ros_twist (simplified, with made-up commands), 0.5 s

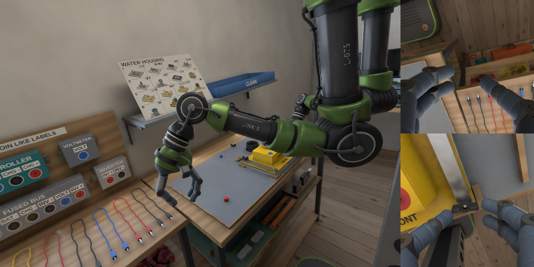R 340 -320 85, 1 -3 -100, -25 -97 3, 35, tips 0 -26 145, 12 25 147, -12 26 147. L 298 458 263, -1 1 -100, 33 94 1, 32, tips 0 25 145, 12 -24 147, -12 -24 147. Base. Camera -73 655 586, 74 -58 -35, -65 -74 -16

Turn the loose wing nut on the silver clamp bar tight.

right_twist: {linear: {x: -0.018, y: -0.013, z: -0.030}, angular: {x: 0.14, y: -0.02, z: 0.00}}
right_gripper: {position: 0.032}
right_thumb: {thumb_x: 0.000, thumb_y: 0.000, thumb_z: 0.000}
right_index: {index_x: 0.000, index_y: -0.006, index_z: -0.001}
right_middle: {middle_x: 0.000, middle_y: -0.006, middle_z: 0.000}
left_twist: {linear: {x: 0.000, y: -0.001, z: 0.000}, angular: {x: 0.00, y: 0.00, z: 0.00}}
left_gripper: {position: 0.032}
left_thumb: {thumb_x: 0.000, thumb_y: 0.000, thumb_z: 0.000}
left_index: {index_x: 0.000, index_y: 0.000, index_z: 0.000}
left_middle: {middle_x: 0.000, middle_y: 0.000, middle_z: 0.000}
cmd_vel: {linear: {x: 0.000, y: 0.000}, angular: {z: 0.000}}
